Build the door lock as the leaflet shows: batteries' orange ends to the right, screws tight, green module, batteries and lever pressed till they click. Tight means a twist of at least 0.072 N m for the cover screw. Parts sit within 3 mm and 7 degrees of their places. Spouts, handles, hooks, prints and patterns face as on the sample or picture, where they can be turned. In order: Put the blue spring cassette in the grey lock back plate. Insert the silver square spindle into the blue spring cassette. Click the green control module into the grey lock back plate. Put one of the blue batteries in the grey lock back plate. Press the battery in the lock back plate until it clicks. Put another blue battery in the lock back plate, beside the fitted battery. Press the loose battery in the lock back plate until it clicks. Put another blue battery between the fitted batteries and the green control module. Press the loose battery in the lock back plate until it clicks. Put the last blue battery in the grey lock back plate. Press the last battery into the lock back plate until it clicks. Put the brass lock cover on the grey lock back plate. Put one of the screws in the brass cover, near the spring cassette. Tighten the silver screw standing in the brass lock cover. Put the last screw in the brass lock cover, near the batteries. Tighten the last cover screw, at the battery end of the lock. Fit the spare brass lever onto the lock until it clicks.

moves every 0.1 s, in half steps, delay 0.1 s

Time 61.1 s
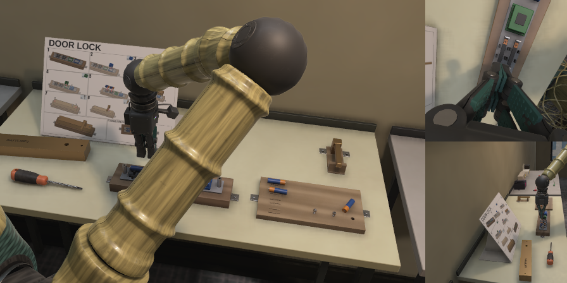C538 R466699492500600500486500401000e523581408

R593480499e550520451
R599492498e550524453
R602500499e548526457
R602504499e545528460
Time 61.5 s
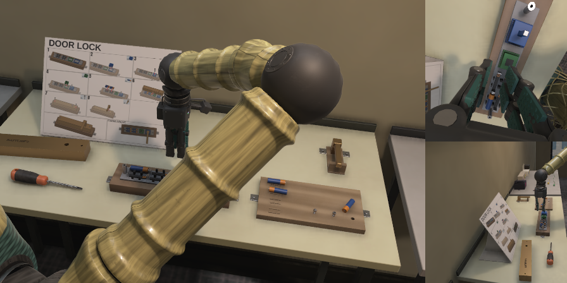C538 R487696492499600500486500401025e535586397

R605504500e541530462
R605504500e538530464
R605506500e536530465
R605506500e533530468
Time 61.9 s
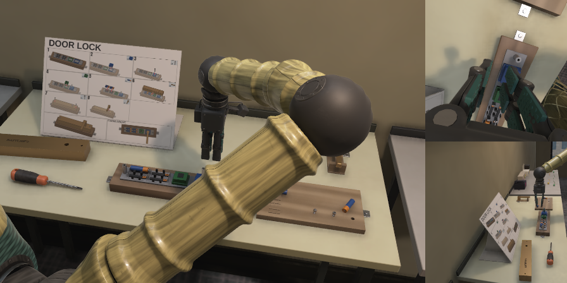C538 R510697492499600500486500401025e545593388

R604506498e532530471
R602508499e528530475
R598512501e525530479
R592518502e523530484
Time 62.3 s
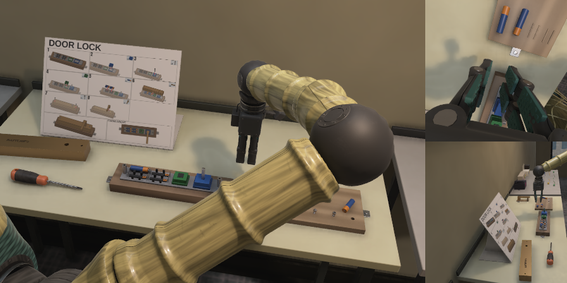C538 R533699492499600500486500401025e552600381

R584526499e520528490
R568536498e517526498
R549540500e513524505
R528536502e509518505
